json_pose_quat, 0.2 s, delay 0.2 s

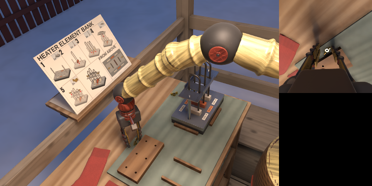R 710 -5 38, 1 0 -100, -72 -69 -1, 44. Camera 321 606 936, 35 -67 -66, -92 -37 -12
{"arm": {"position": [0.710, -0.005, 0.038], "rotation": [0.002, -0.920, 0.393, -0.004], "gripper": 0.044}}

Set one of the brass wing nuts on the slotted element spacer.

{"arm": {"position": [0.710, -0.006, 0.032], "rotation": [0.002, -0.920, 0.393, -0.005]}}
